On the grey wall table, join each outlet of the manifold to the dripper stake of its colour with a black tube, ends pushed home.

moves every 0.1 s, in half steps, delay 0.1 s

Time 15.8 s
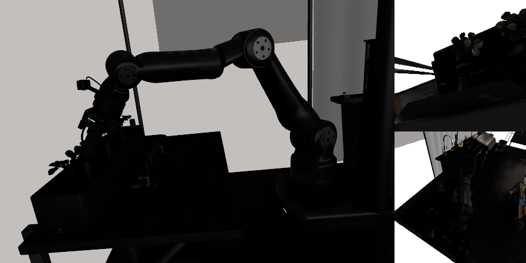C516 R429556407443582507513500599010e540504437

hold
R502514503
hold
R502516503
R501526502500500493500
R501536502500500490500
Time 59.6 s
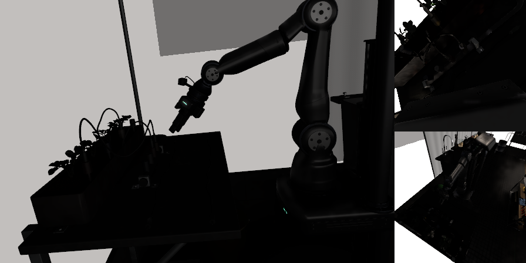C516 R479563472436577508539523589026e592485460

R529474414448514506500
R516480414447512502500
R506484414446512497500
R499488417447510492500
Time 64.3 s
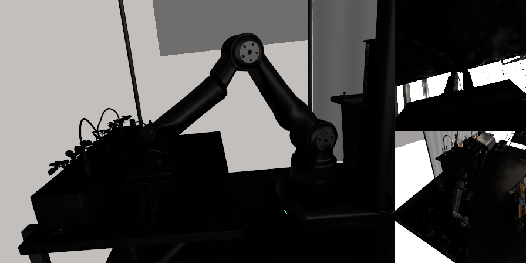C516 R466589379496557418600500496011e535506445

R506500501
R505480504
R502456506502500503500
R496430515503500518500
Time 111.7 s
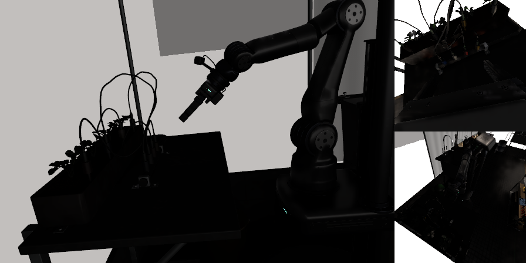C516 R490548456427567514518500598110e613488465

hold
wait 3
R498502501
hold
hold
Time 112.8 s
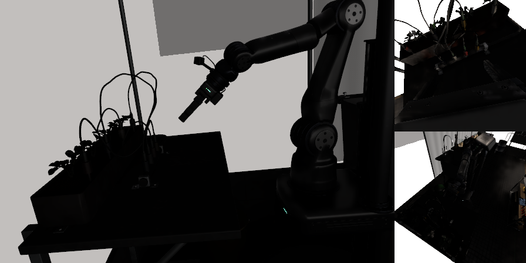C516 R490548457427567514518500598110e613488465

hold
hold
hold
hold
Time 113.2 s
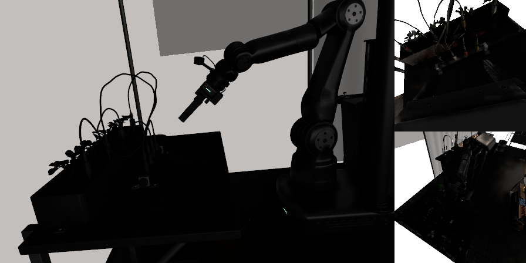C516 R490548457427567514518500598110e613488465

done
